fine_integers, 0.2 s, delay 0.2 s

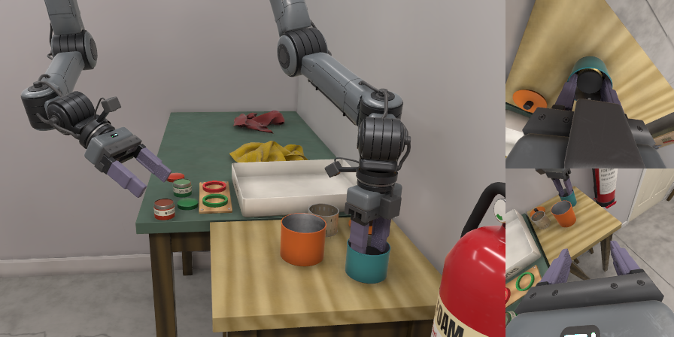R 356 6 156, 39 74 -54, 88 -47 0, 74. L 461 405 53, 0 0 -100, 50 -87 0, 47. Base. Camera 1159 114 464, -94 10 -34, 10 99 1
35631,644,15624,-20554,-12334,-11143,7378,46129,40483,5314,30334,8157,-6,4695,0,0,0

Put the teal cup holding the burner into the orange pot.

35639,654,15630,-20554,-12333,-11144,7378,46137,40504,5746,30332,8163,-1,6195,-2,-7,-1
